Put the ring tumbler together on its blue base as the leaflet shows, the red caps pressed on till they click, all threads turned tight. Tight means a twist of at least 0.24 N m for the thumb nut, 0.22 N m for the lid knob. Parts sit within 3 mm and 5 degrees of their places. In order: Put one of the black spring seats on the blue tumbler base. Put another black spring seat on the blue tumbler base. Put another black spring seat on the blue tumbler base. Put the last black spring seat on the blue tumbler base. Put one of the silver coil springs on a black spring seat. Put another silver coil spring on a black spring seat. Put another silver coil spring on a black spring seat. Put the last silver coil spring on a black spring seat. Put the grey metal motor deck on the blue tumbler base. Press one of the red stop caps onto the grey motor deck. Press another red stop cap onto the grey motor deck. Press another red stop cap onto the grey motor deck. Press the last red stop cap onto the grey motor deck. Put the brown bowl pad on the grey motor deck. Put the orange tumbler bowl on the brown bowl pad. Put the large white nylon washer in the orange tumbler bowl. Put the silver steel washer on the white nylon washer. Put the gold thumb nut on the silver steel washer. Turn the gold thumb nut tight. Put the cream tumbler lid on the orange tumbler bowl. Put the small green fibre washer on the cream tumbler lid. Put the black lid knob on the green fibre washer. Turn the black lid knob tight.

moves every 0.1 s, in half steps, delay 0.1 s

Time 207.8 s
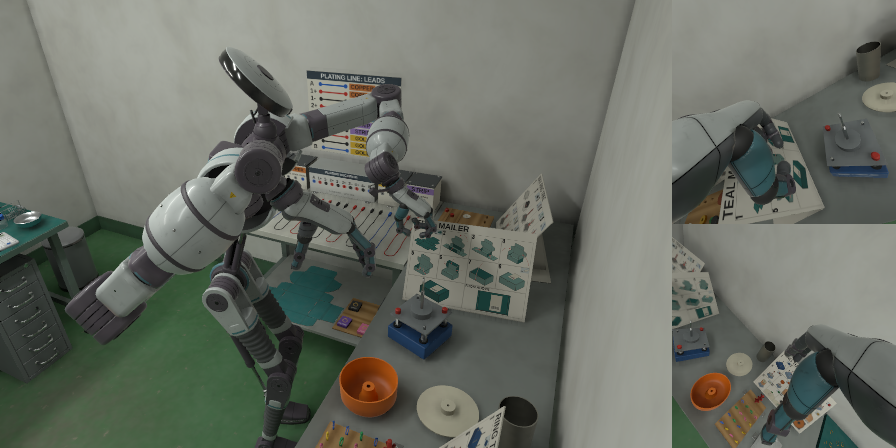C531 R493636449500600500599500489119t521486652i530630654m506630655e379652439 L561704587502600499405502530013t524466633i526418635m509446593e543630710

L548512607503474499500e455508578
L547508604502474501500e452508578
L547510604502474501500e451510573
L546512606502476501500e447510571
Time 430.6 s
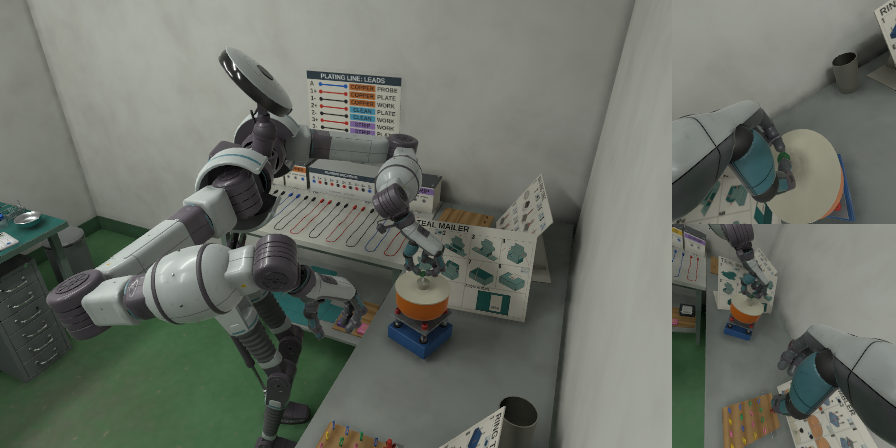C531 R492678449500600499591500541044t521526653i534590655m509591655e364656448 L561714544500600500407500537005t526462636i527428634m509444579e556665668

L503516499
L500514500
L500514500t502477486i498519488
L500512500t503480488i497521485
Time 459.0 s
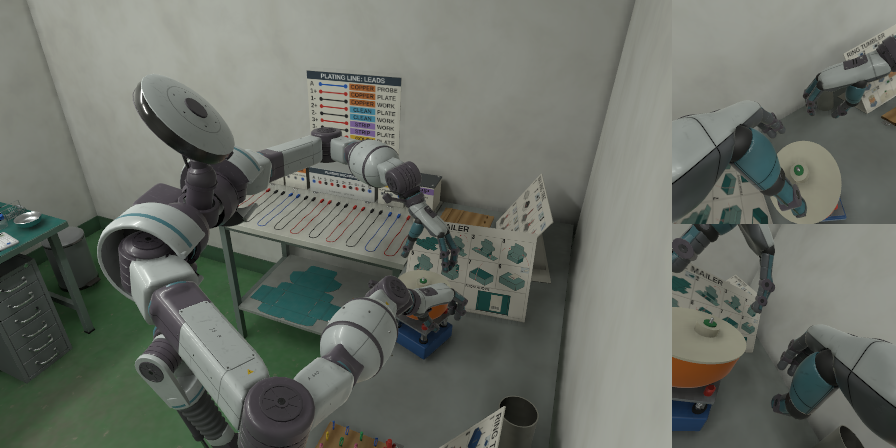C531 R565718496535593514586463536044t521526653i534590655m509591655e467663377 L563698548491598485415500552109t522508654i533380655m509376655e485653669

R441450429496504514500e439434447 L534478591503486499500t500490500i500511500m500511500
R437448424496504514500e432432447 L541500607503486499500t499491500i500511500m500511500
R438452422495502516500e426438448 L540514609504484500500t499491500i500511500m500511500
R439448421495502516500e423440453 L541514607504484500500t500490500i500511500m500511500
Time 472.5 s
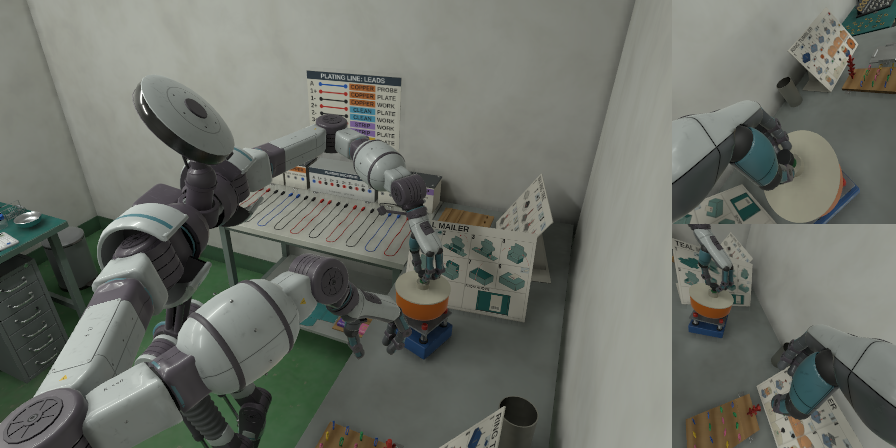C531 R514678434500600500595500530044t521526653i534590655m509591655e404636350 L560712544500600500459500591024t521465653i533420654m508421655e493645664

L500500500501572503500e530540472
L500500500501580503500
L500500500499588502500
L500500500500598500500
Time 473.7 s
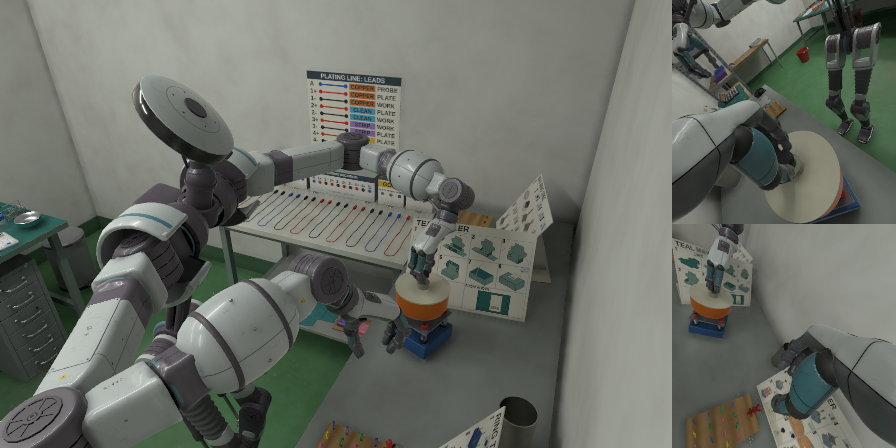C531 R514678434500600500596500530044t521526653i534590655m509591655e404636350 L561712544499600499565501576024t521465653i534421654m509421655e510654646

L500500500501464498500t501500500m499500500
L499500502500436500500t501500500i500499500m500499500e458490551
L499500502500412500500t501500500i500499500
L498500503498404499500t500501500i500498500m500498500
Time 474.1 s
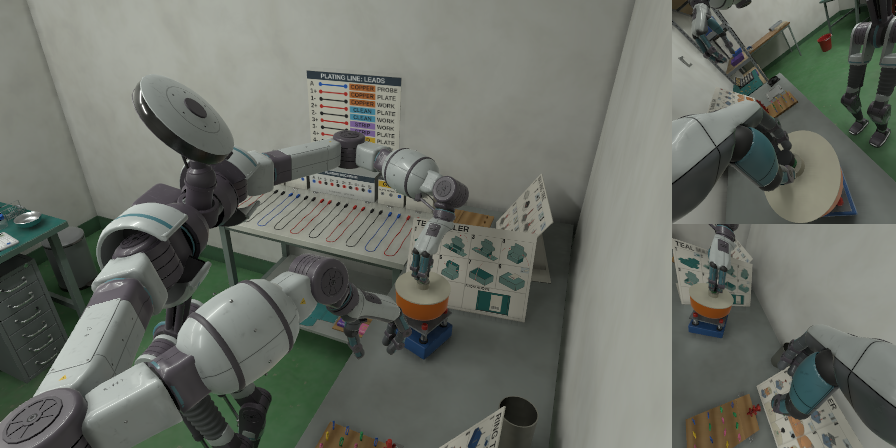C531 R514678434500600500595500530044t521526653i534590655m509591655e403636350 L561712544499600501536500593028t522467654i534419655m508420655e503652654

L499498502499410497500t500505500i500495500m500494500e443482559
L499498502499418497500t500504499m501493499
L501498498498426496500t500502500
L500500500497430498500t500499500m501499500
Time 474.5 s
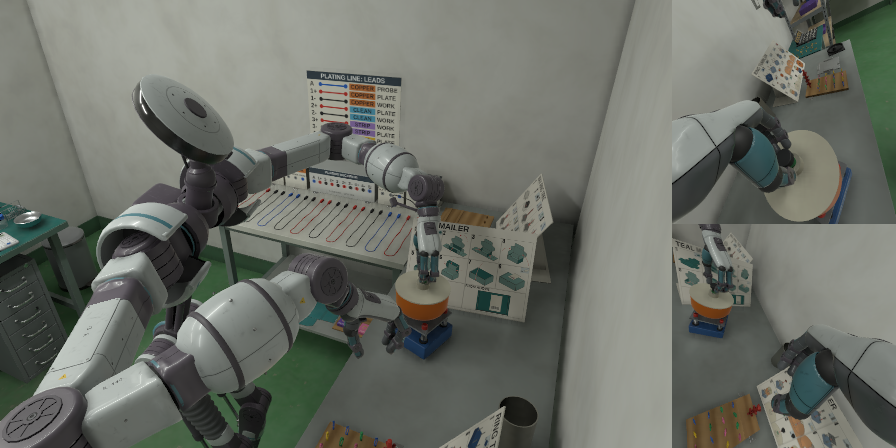C531 R514678434500600500596500530044t521526653i534590655m509591655e404636350 L560712544498600501475499597037t522471653i534414655m508413655e494649663

L500500500498430499500m500501500
L498500499499430497500i500501500m500502500
L498500499500430496500
L500500500499428497500
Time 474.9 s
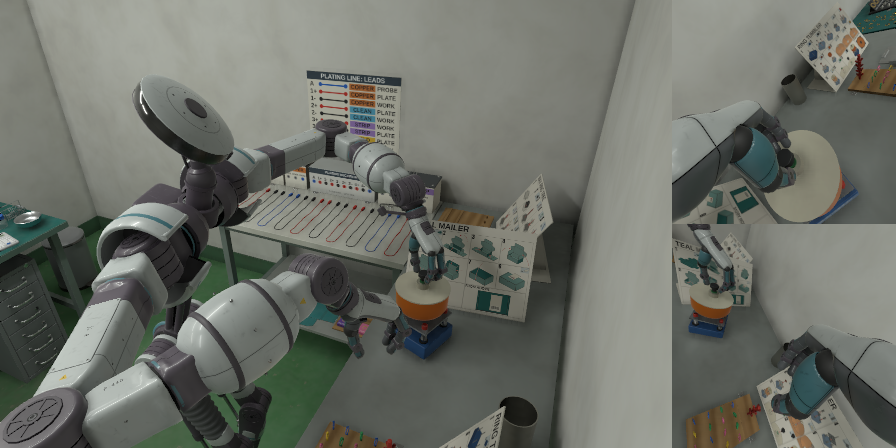C531 R514678434500600500595500530044t521526653i534590655m509591655e404636350 L560712544498600500433499574036t522470654i534414655m509414654e491648665

L500500500501422498500
L500500500501418498500
L501500498502410497500e552504453
L501498498504400498500
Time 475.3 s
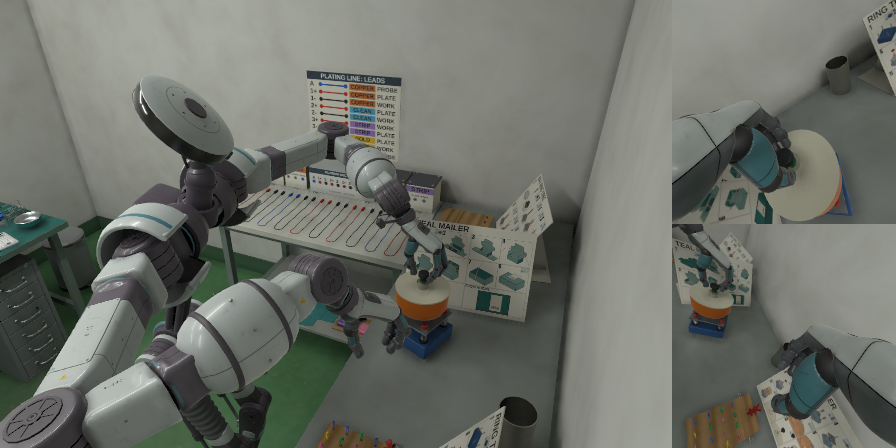C531 R514678434500600500596500530044t521526653i534590655m509591655e404636350 L560712544498600498404499528035t522470654i534415655m509414654e496650660

L500498496503394499500
L502498497503394499500e582510403
L501500498506422499500
L501500498506462499500
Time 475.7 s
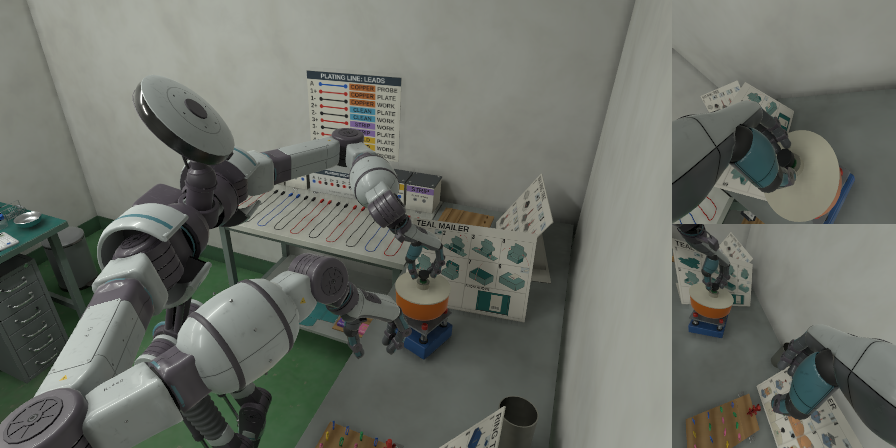C531 R514678434500600499596500530044t521526653i534590655m509591655e404636350 L560712544499600497409498458035t522470654i534415655m509414654e510652645

hold
hold
hold
L500500500
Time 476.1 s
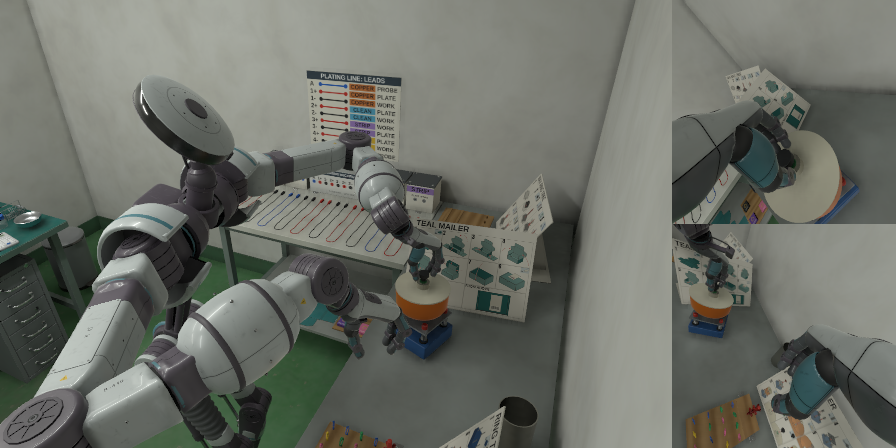C531 R514678434500600500595500530044t521526653i534590655m509591655e404636350 L560712544500600499414499450035t522470654i534415655m509414654e512652643

Lt500497500i500502500m500502500
L500500500502502501500t500494500i500505500m500505500
L500500500500504500500
L500500500500506500500t499495500i500505500m500505500
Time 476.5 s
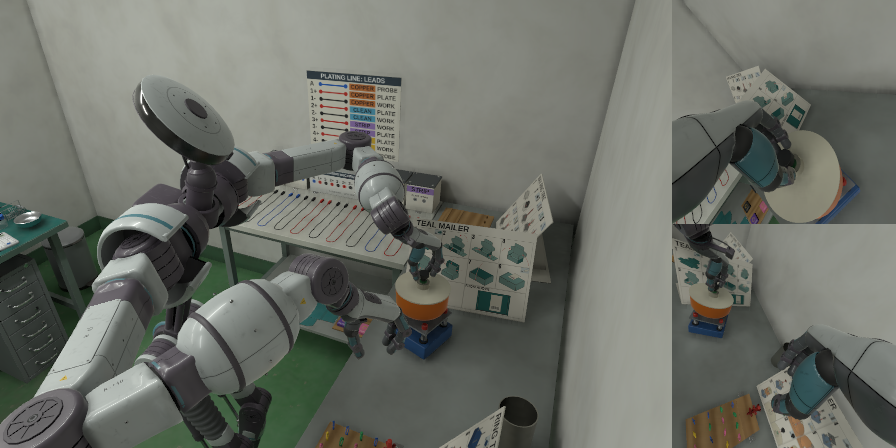C531 R514678434500600500596500530044t521526653i534590655m509591655e404636350 L560712544499600500413499451029t522467654i534418655m509417654e512652643

L499500502500508500500t500497499i500501500m500501500
L499500502500510500500t501485496i499506498m500506498
L500502500500514500500t502474491i498512496m499511495
L500500500500524500500t501474491m499511495
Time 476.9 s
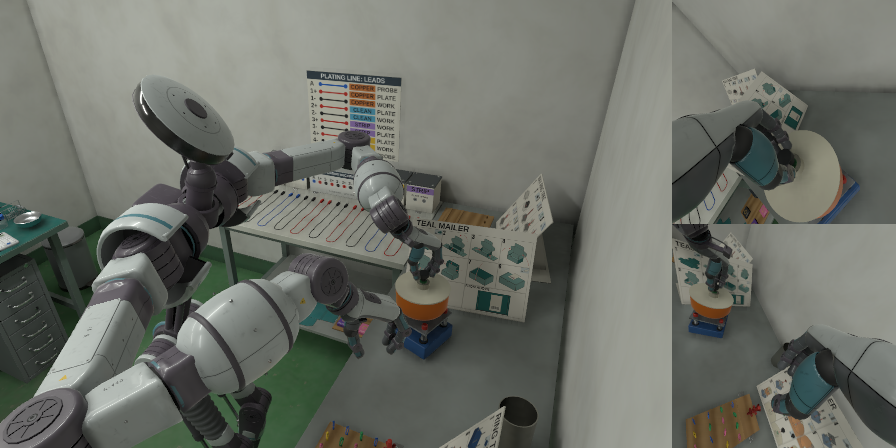C531 R514678434500600500596500530044t521526653i534590655m509591655e404636350 L560712544499600500410499456025t523465653i534419654m509419654e510652645

L502500501500540500500t501475492i498512497m499511496
L501500503498566499500e449486560
L501500503497590501500
L501500503497600501500t502477493m500510496
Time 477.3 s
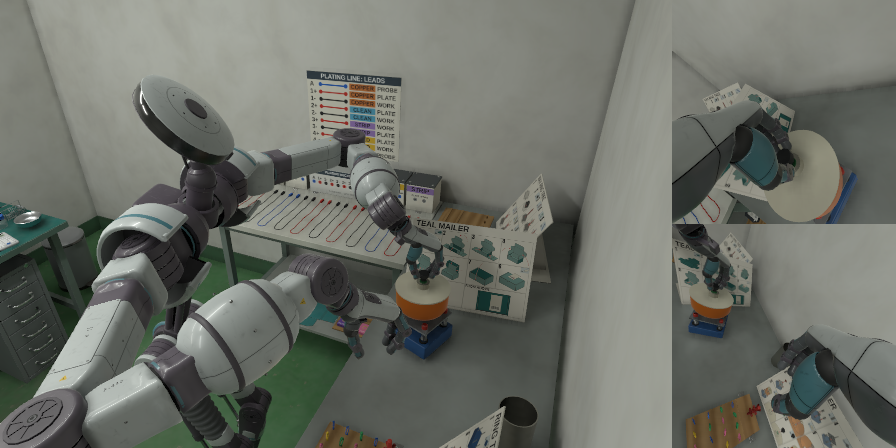C531 R514678434500600500595500530044t521526653i534590655m509591655e404636350 L560712544499600501401500490023t522464653i534420655m508420654e502650655

L501500503497598501500t502478493
L502500501497588501500t501479494i499511497e451488547
L502500501497580501500m500509497e466478531
L502498501497576501500t501480494i499510497
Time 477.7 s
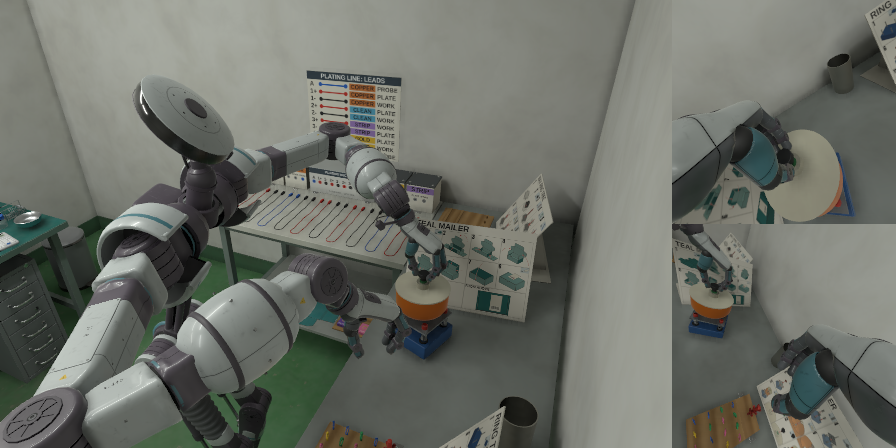C531 R514678434500600500596500530044t521526653i534590655m509591655e404636350 L560712544500600501415499553023t522464653i534420655m508420654e492648664

L502498501496574502500
L502500501496572502500t501481495
L503498499497572501500i498509498m500508497
L503498499499572502500
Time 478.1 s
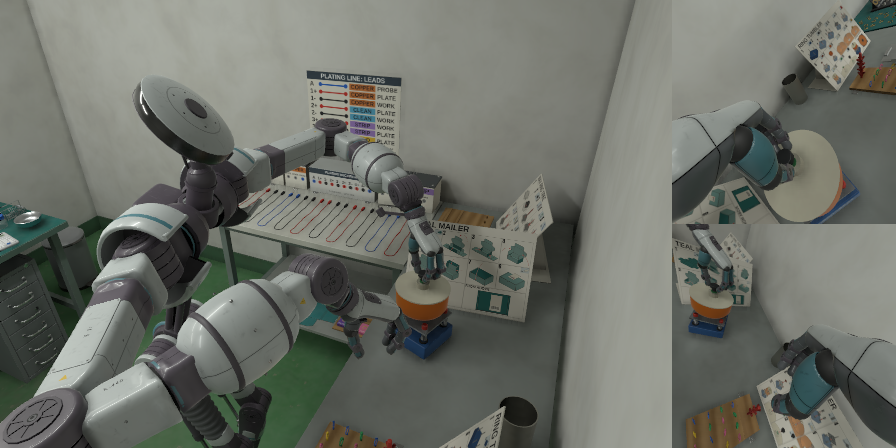C531 R514678434500600500596500530044t521526653i534590655m509591655e404636350 L560712544500600500452500588024t522464653i534420654m509420654e492648665

L501498498499572502500t501482495
L501500498499576502500t501483495
L501500498501584503500t501484495i499508497m500507497
L501500498501594503500
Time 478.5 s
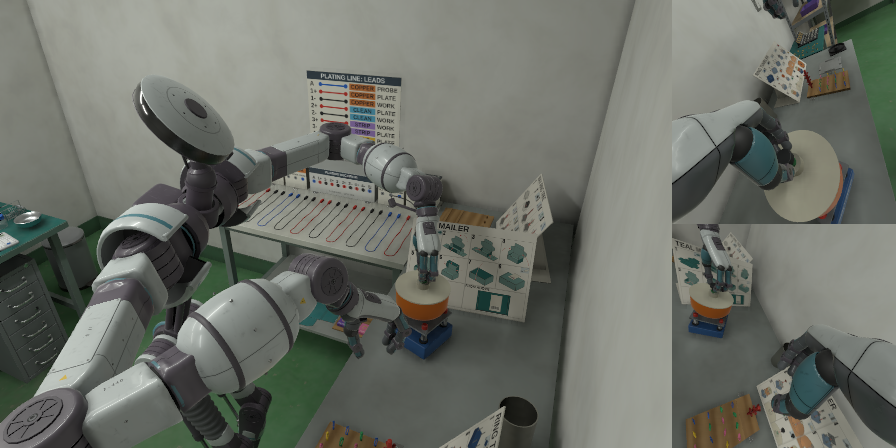C531 R514678434500600499595500530044t521526653i534590655m509591655e404636350 L561712544500600500495500600024t522464653i534420655m509419654e496650661

L501500498501602503500t501485496e568512425
L499498497502596501500t501483495m500508497
L499498497502560501500t501479494i498510497m500510496
L499498497502524501500t501478493i498511497
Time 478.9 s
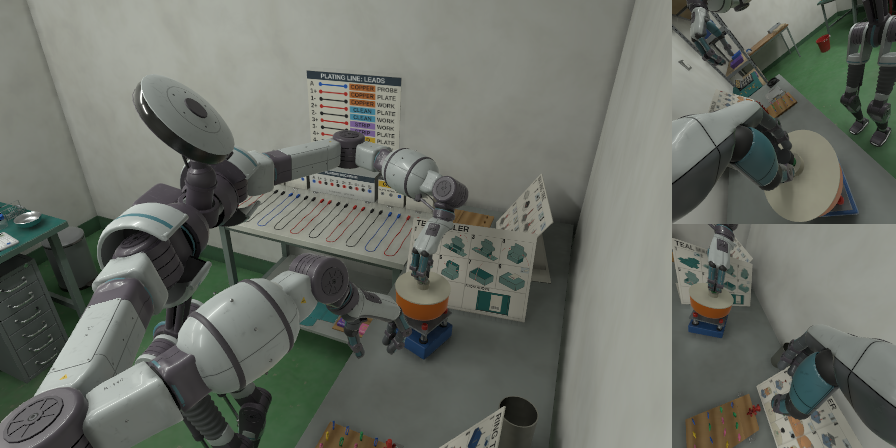C531 R514678434500600499596500530044t521526653i534590655m509591655e404636350 L561712544500600499563500578024t522464653i534420654m509419654e509654646

Lt501477493
hold
Lt501484496i499508498m499507498
L498498499502496501500t500495499i500502499m500502499
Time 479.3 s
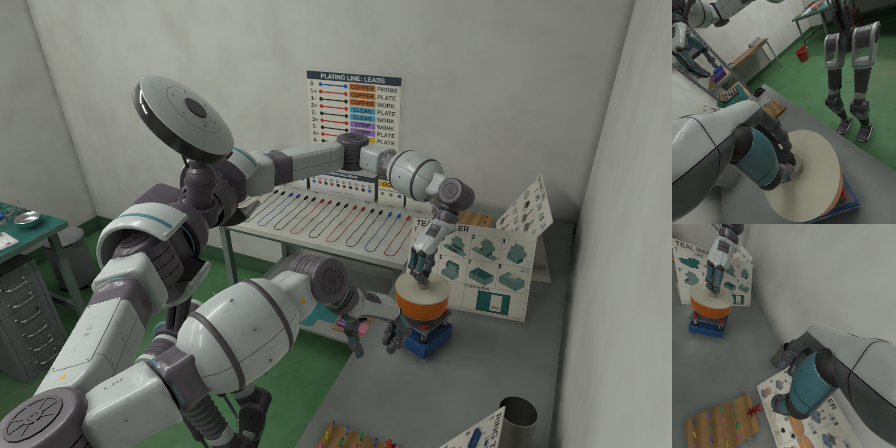C531 R514678434500600499596500530044t521526653i534590655m509591655e404636350 L561712544500600500566500575024t522464653i534420654m509420654e510654645

L498498499502490501500t500501500i500499500m500499500
L498498499500478500500
L500500500500460500500t501500500i500499500m500499500e475492531
L499500502500432500500t501500500i500499500m500499500
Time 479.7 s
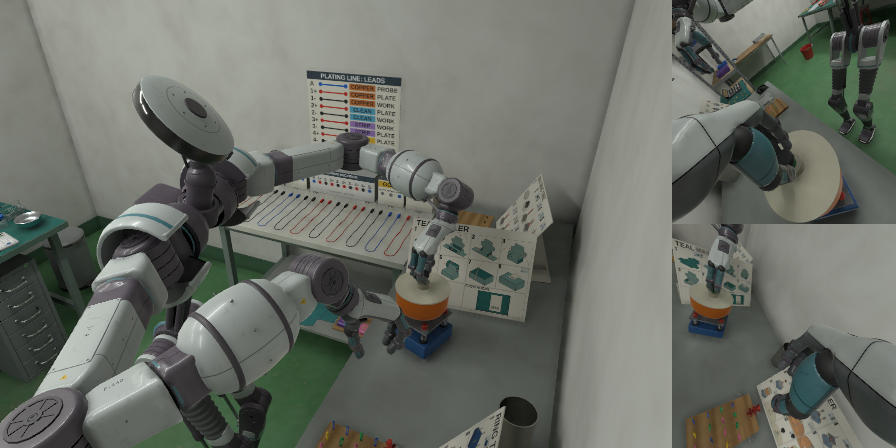C531 R514678434500600500596500530044t521526653i534590655m509591655e404636350 L561712544499600500560500580028t522467653i534419654m509418654e509654646

L499500502500410500500t501502500i500496500m500496500
L498500503498406499500t501502499m500497500e438484567
L496498502497412498500
L497498501498418496500t500501500
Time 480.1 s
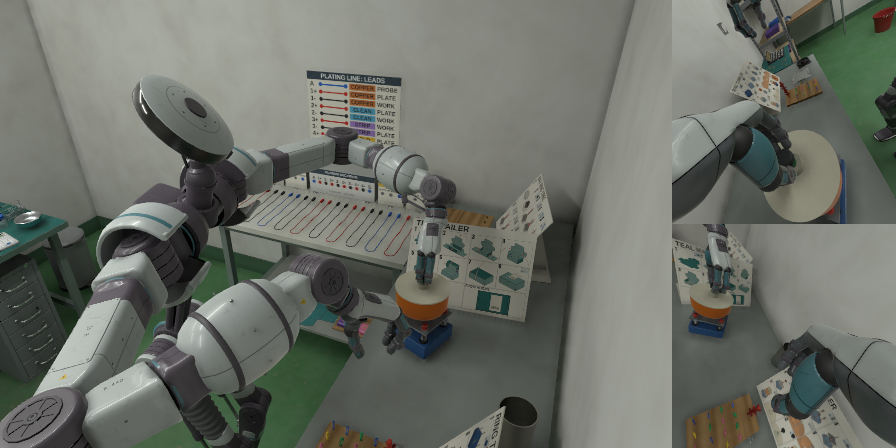C531 R514678434500600500595500530044t521526653i534590655m509591655e403635350 L561712544499600501502499600033t522469653i534415654m509415654e497650660

L498502499499424497500t499501500
L501500498498430499500m500499500e475484524
L500498500498432499500t499500500
L499500502499430497500
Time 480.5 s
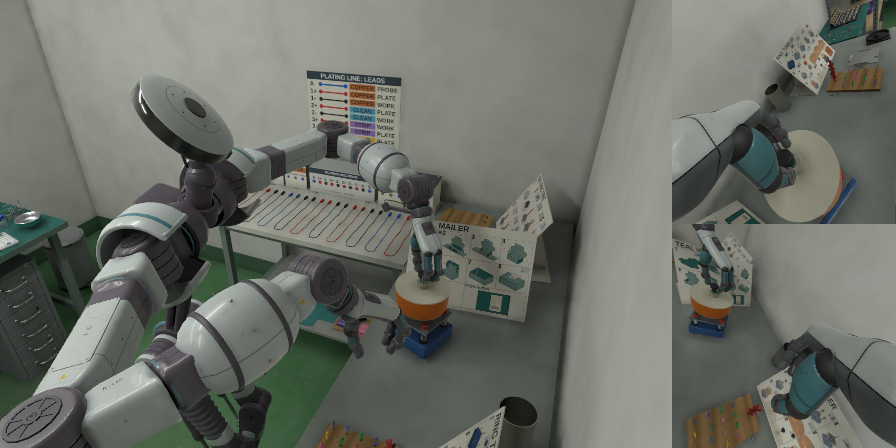C531 R514678434500600500596500530044t521526653i534590655m509591655e404636350 L561712544498600500452499588034t522470653i534415654m509415654e492648665

L499498502500430496500
L500500500499428497500
L498500499501422498500
L501502498501416498500
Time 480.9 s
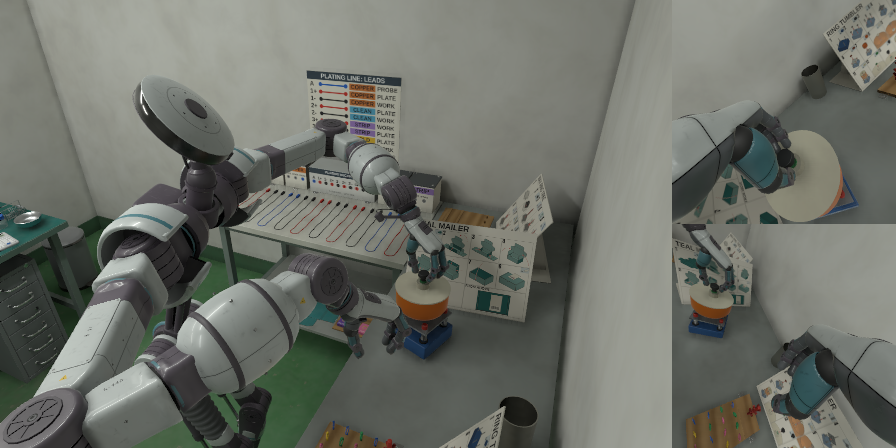C531 R514678434500600500596500530044t521526653i534590655m509591655e404636350 L560712544498600499416499554035t521470653i534415654m509414654e493649664

L501500498502408497500
L501502498503400499500
L499500497503394499500e580510413
L501498498506394499500
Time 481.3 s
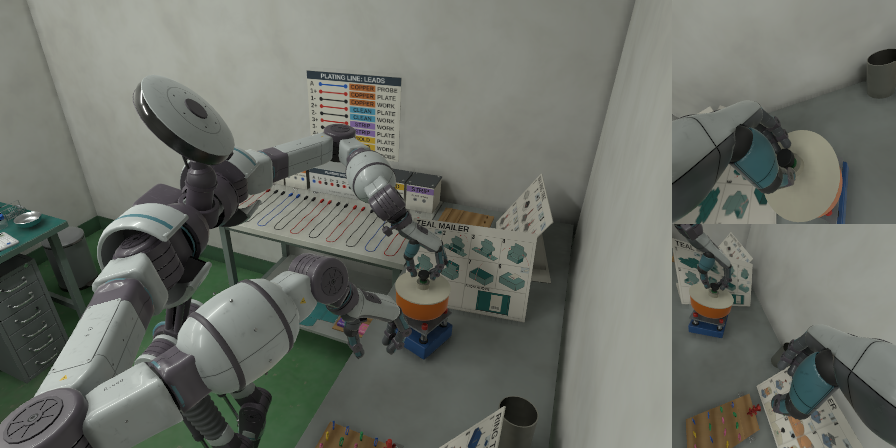C531 R514678434500600499596500530044t521526653i534590655m509591655e404636350 L560713544499600498400498490035t521470653i534415654m509414654e504652652

L501498498506426499500
hold
L499502502504492500500
L498500503
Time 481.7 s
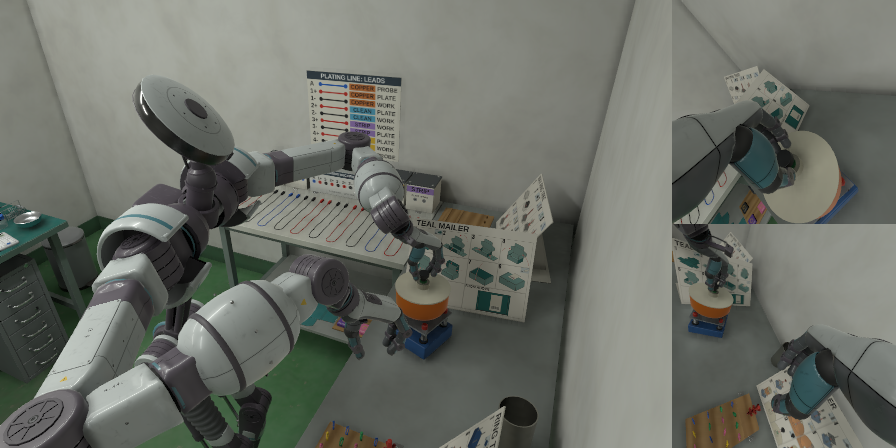C531 R514678433500600500595500530044t521526653i534590655m509591655e404636350 L560712543500600499413499450035t521470653i534415654m509414654e511653643

hold
hold
L501500498500502500500t500496500i500504500m500504500
L501500498500504500500
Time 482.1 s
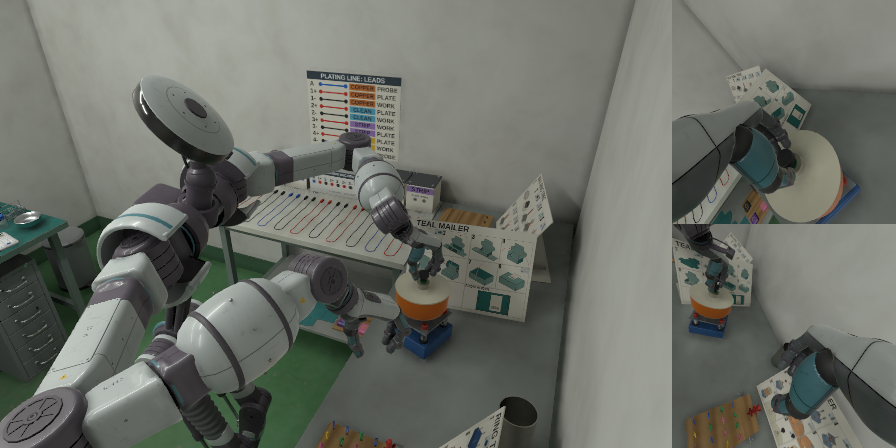C531 R514678434500600500596500530044t521526653i534590655m509591655e404636350 L560712544499600500413499450034t521469653i534415654m509414654e512653643

L500500500500506500500t500496500i500504500m500504500
L499500502500508500500t500501500i500505500m500504500
L499500502500508500500t500498500i499501500m500501500
L499500502500510500500t501484496i499507498m499507497
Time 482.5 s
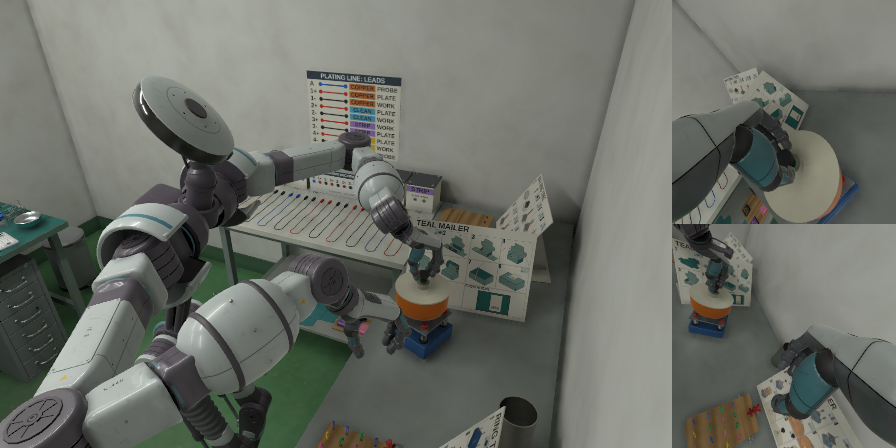C531 R514678434500600500596500530044t521526653i534590655m509591655e404636350 L560712544500600500411499454028t522467653i534420655m509419654e511653644

L500502500500520500500t503471491i498512496m499512495e486490517
L500500500500530500500t503471490i498513496m499512495
L501500503500556500500t503470489i498514495m500513495
L501500503499582502500t502471490m500512495
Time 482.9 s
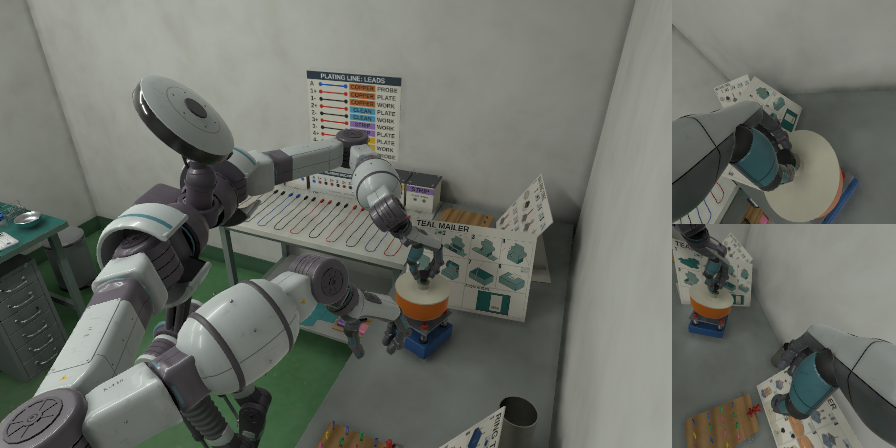C531 R514678434500600500595500530044t521526653i534590655m509591655e404636350 L560712544499600500406499465023t522464653i534420654m509420654e509651647

L501500503497598501500t502472491e428488579
L501500503496600500500t502473491i498513496m499511496
L502500501496592500500t502475492
L502500501497584501500t502476492i498512497m499510496e460486536
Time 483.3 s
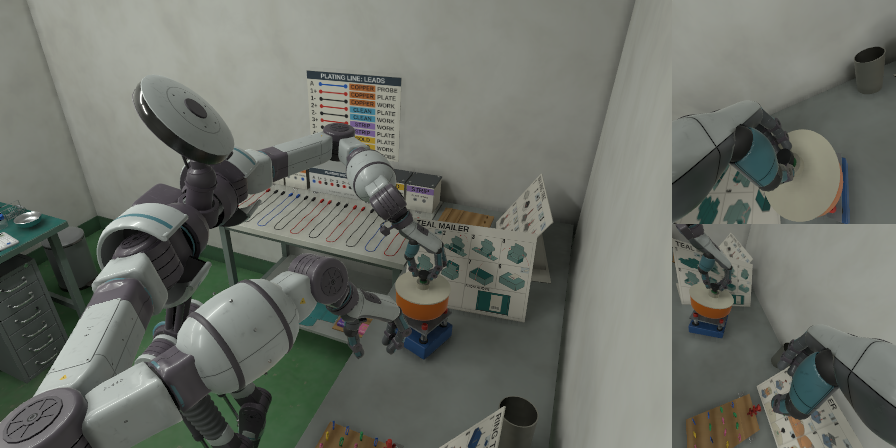C531 R514678434500600500595500530044t521526653i534590655m509591655e404636350 L560712544499600501406499535023t522464653i534420654m509420654e494650662

L502500501497578501500t501477493i498511497
L502500501497574501500t501478493m500509497e485486512
L502500501496572502500
L503500499496570502500
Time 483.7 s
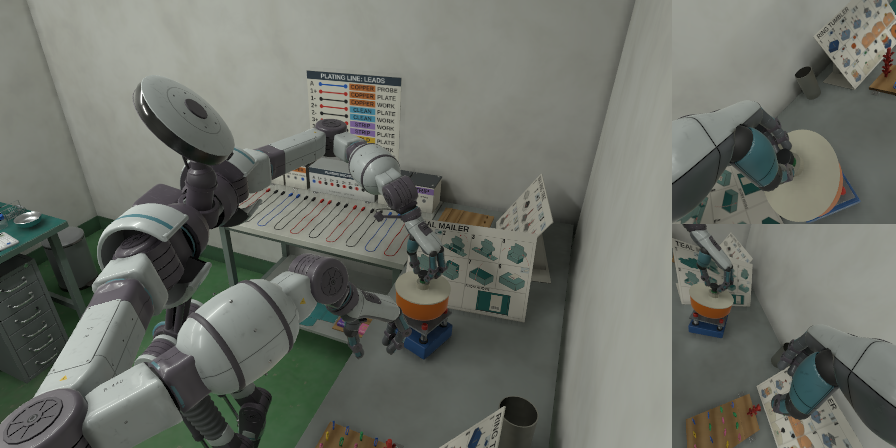C531 R514678434500600500595500530044t521526653i534590655m509591655e404636350 L560712544500600501438499578023t522464653i534420654m508420654e491647665

L503500499499572502500
L503498499499572502500
L501500498499574502500t501479494
L501500498499582502500
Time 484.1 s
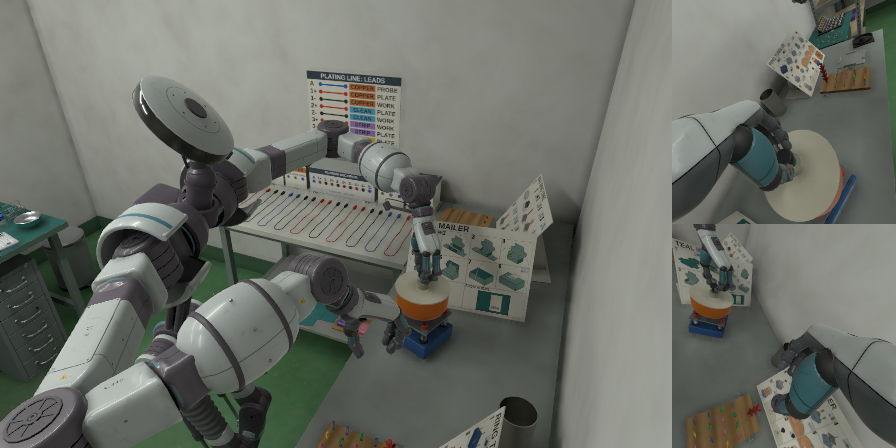C531 R514678434500600500596500530044t521526653i534590655m509591655e404636350 L561712544500600500483500599024t522464653i534420654m509420654e495650661

L501498498501590503500
L501500498501598503500
L501500498501602503500t501480494i498510497e572510418
L499498497502576501500
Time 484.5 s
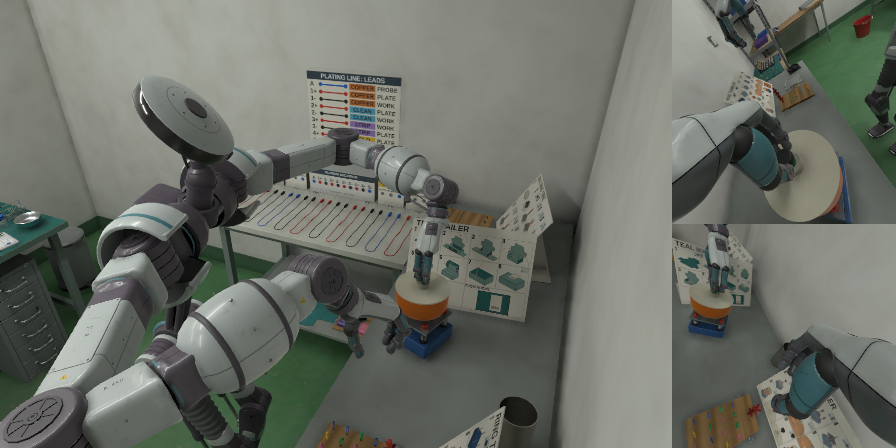C531 R514678434500600499596500530044t521526653i534590655m509591655e404636350 L561712544500600499545501589024t522464653i534420654m509420654e507654649

L499498497502538501500
Lt500480494m500508497
hold
Lt500482494
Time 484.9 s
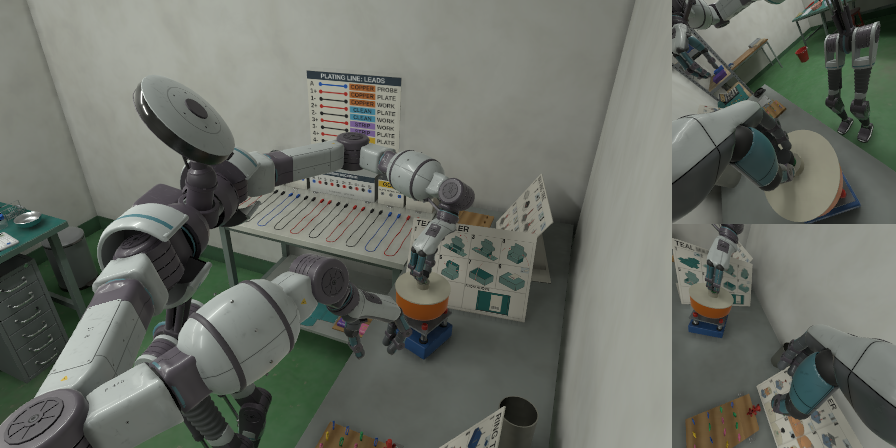C531 R514678434500600500595500530044t521526653i534590655m509591655e404636350 L561712544500600499566501575024t522464653i533420654m509420654e510654645

L499498497502496501500t500492498i500504499m500504499
L498500499502492501500t501500500i500499500m500501500
L500500500500482500500t501500500m500499500
L500500500500470500500t501500500m500499500
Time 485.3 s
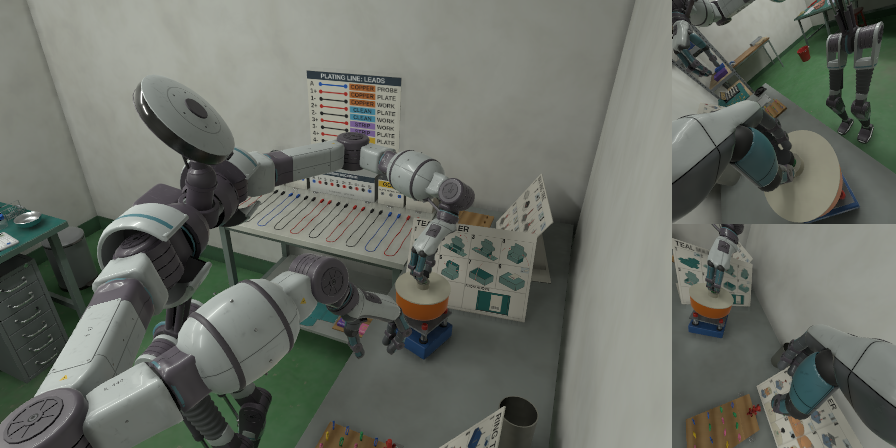C531 R514678434500600500595500530044t521526653i534590655m509591655e404636350 L561712544499600500563500577026t521466653i534419654m509419654e509654646

L499500502500444500500t501500500i500499500m500499500
L499500502500418500500t500501500i500498500m500498500e446486563
L498500503498406499500t500502500i500496500m500497500
L496498502498410499500
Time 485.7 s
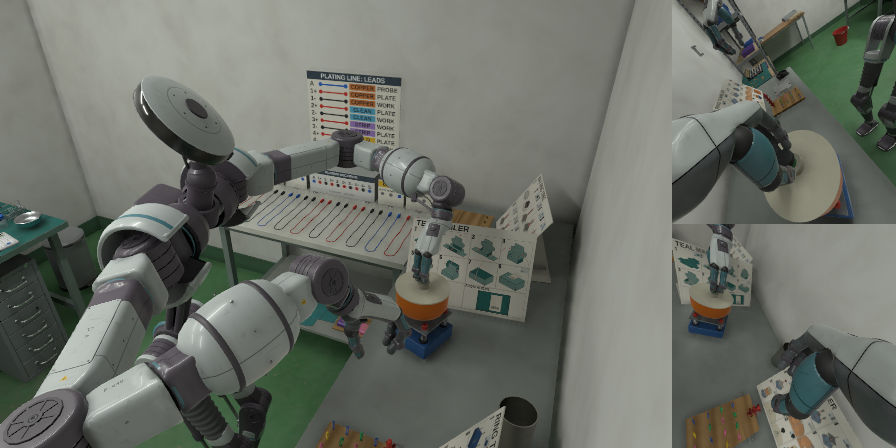C531 R514678434500600500595500530044t521526653i534590655m509591655e403636350 L561713544499600501524499597030t522467653i533417654m509417654e500651656

L497500501498416499500t500502500i500498500
L501498498499422497500m500499500e462480537
L501498498498428496500
L498500499498430496500m500499500
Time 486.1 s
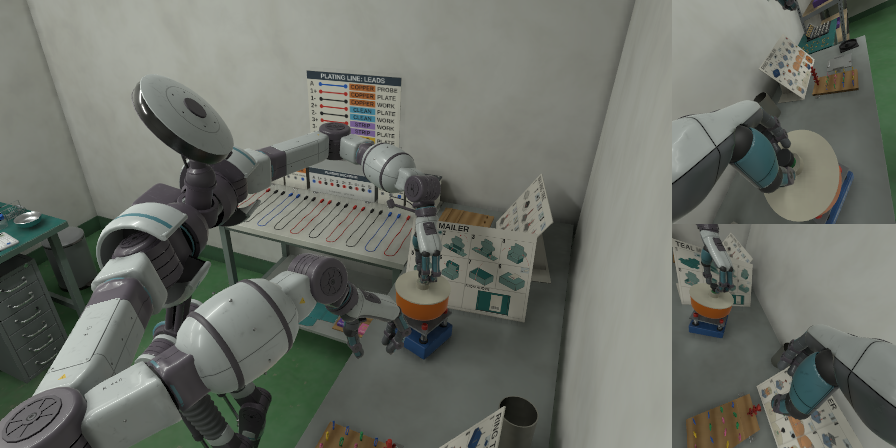C531 R514678434500600500596500530044t521526653i534590655m509591655e404636350 L561712544498600501467499594034t521469653i533414654m509415654e493648664

L499498502499430497500
L499498502499430497500
L500500500501430498500
L500502500501426498500
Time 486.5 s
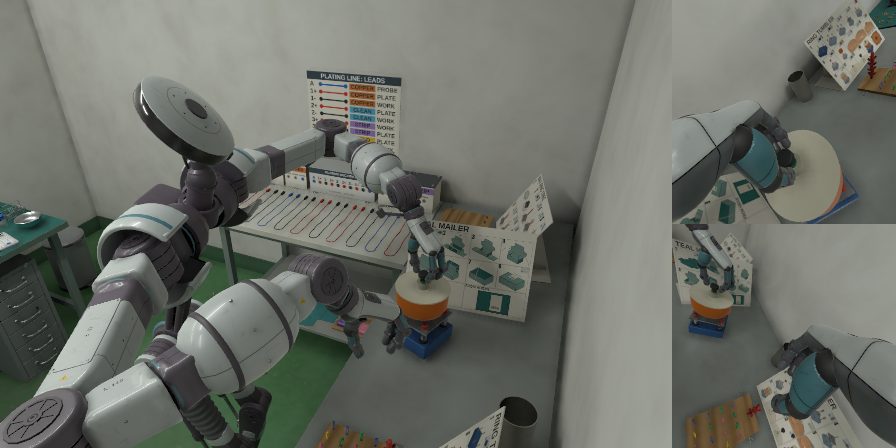C531 R514678434500600500595500530044t521526653i534590655m509591655e404636350 L560712544499600500427499568034t521469653i533414654m509415654e491648665

L501500498501420498500
L501500498501412498500
L499500497503402499500e563508438
L499500497504394498500
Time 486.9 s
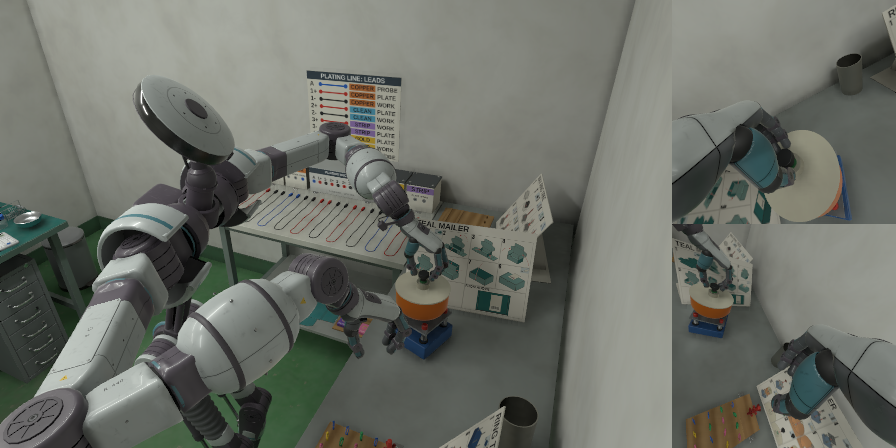C531 R514678434500600499596500530044t521526653i534590655m509591655e404636350 L560713544498600498401498516034t522469653i533414654m509415654e499651658

L500498496504392498500e582510405
L501502498506412499500
L501500498506452499500
hold
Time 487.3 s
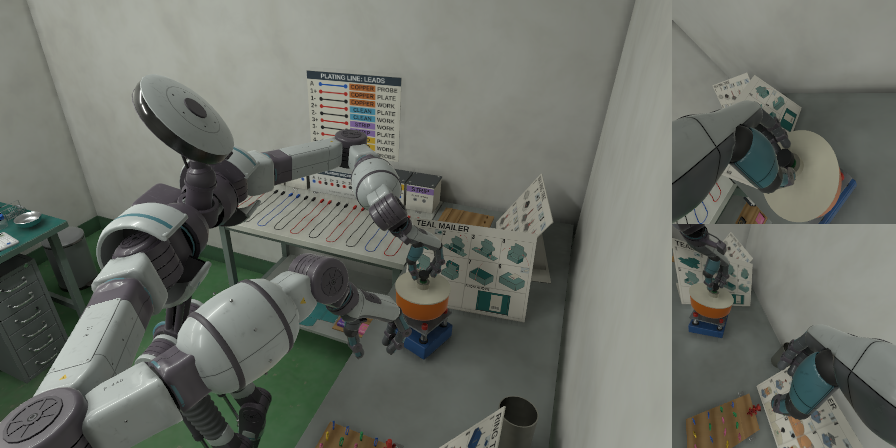C531 R514678433500600500596500530044t521526653i534590655m509591655e404636350 L560713544500600498412499452034t522469653i533414654m509415654e511653644

hold
L498498503
hold
Lt500499500i500501500m500501500
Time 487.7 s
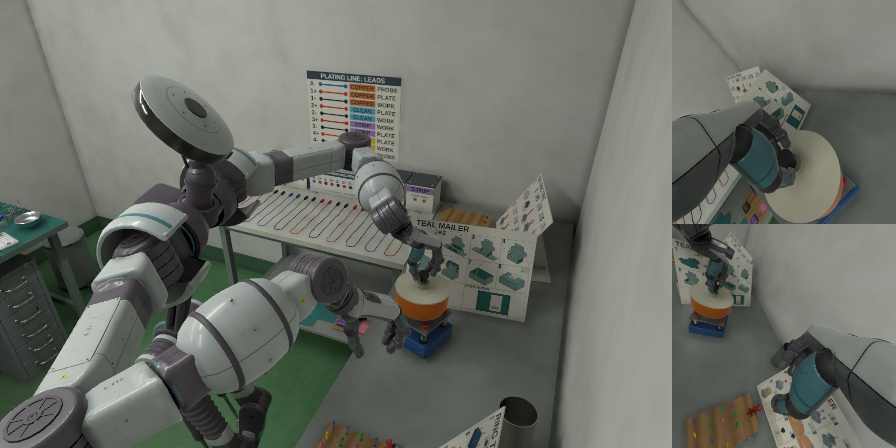C531 R514678434500600499595500530044t521526653i534590655m509591655e404636350 L560712544500600499413500450034t522469653i533414654m509415654e511653643

Lt500496500i500504500m500505500
L500502500500502500500t500495500
L500500500500506500500i500504500m500505500
L499500502500508500500t500501500i500504500m500504500
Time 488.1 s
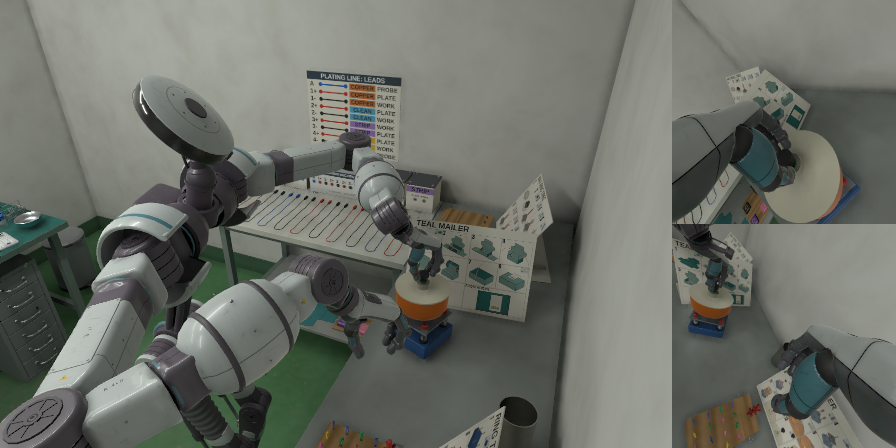C531 R514678434500600500596500530044t521526653i534590655m509591655e404636350 L560713544500600500413500451028t522467653i533418654m509419654e511653644

L502500501500510500500t500496499i500502500m500502499
L500500500500512500500t501482495i499507498m500508497
L500500500500520500500t503470490i498512496m499512494
L500500500500530500500t503469489i498514495m499513494e479490529
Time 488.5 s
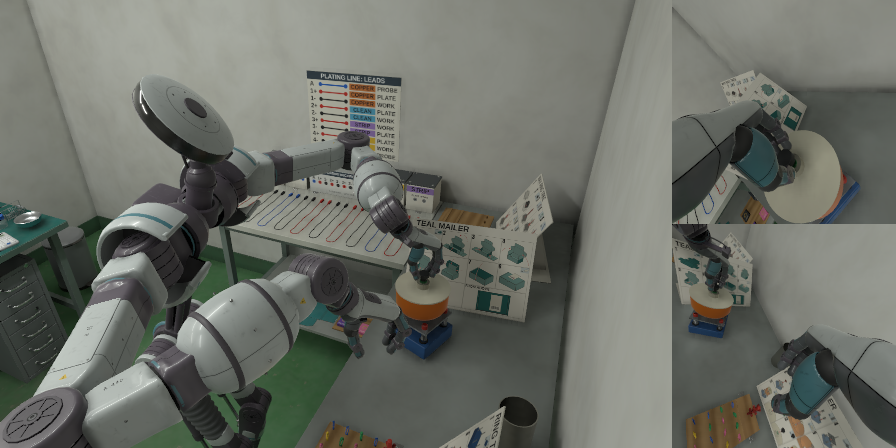C531 R514678434500600500595500530044t521526653i534590655m509591655e404636350 L560713544500600500409500458025t522465653i533419654m509421654e509653646

L502500501499558502500t502470490m499513495
L502500501499586502500t502471491
L501500503497598501500t502472491e428488575
L501500503497598501500t502474492i499512497m500511496
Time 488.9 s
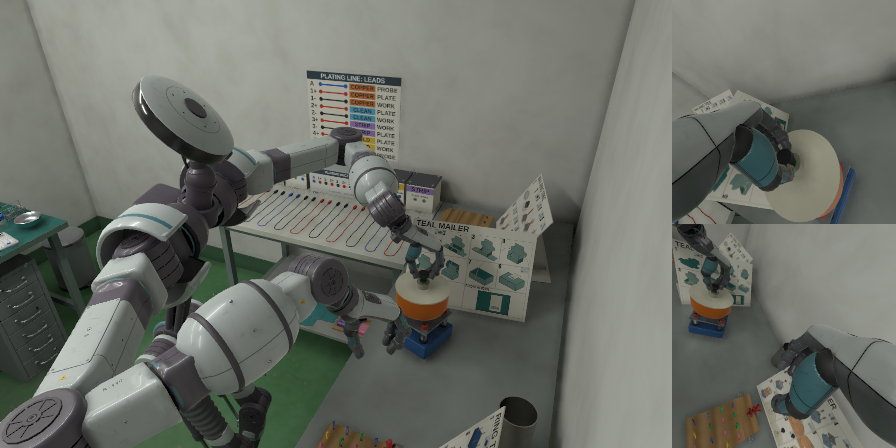C531 R514678434500600500595500530044t521526653i534590655m509591655e403636350 L560713544499600501400499503023t522464653i533420654m508421654e499650657

L502500501496592500500t502476493
L502500501496584500500t501477493i498511497m500510496e459486538
L502500501497578501500t501479493
L502500501497574501500t501480494i498510497m500509497
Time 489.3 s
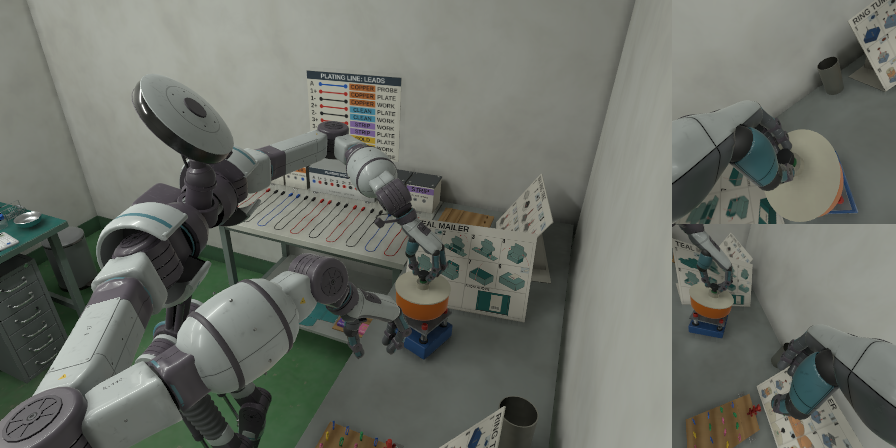C531 R514678434500600500596500530044t521526653i534590655m509591655e404636350 L560712544500600501421499561023t522464653i534420654m508421654e492648665

L502500501496572502500t501481494
L500500500498570503500e510498492
L500500500499572502500i499510497
L501498498499572502500
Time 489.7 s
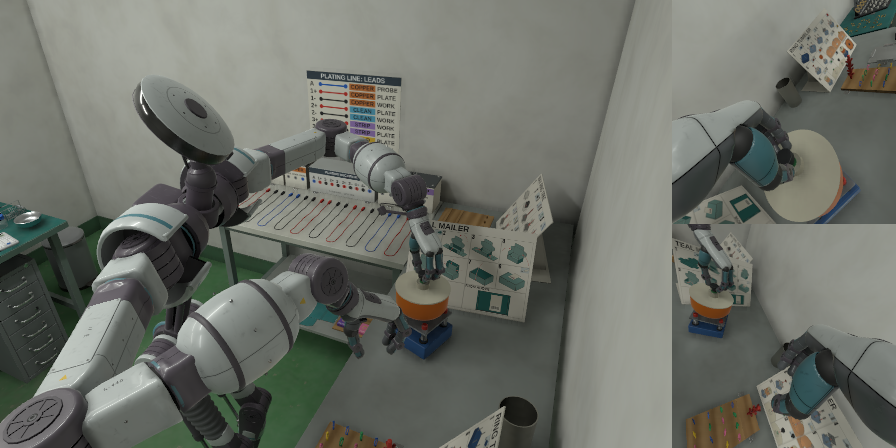C531 R514678434500600500596500530044t521526653i534590655m509591655e404636350 L561712544500600500460500592023t522464653i534419654m509421654e493648664

L500498500499574502500
L500500500501582503500
L500500500501590503500
L501500498501598503500
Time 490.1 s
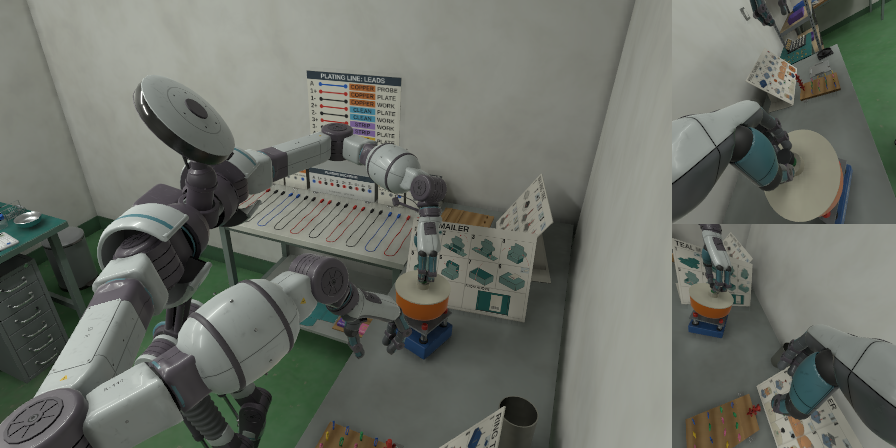C531 R514678434500600499596500530044t521526653i534590655m509591655e404636350 L561712544500600500514500599023t522464653i534420654m509421654e501652656

L498498499502600501500e567512422
L498498499502572501500
L498498499502532501500
hold
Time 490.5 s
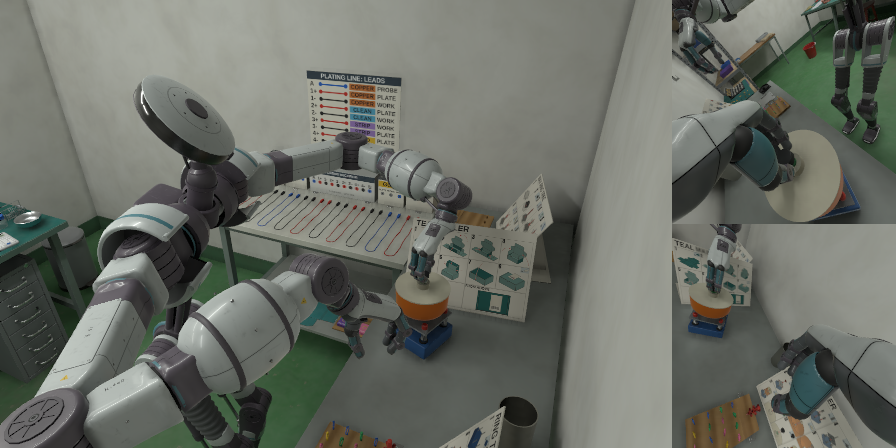C531 R514678434500600500595500530044t521526653i534590655m509591655e404636350 L561713544500600499566501575023t522464653i534420654m509421654e510654646

hold
hold
L498498499502496501500t500483495i498508498m500508497
L498498499502490501500t500493498i499503499m500503499
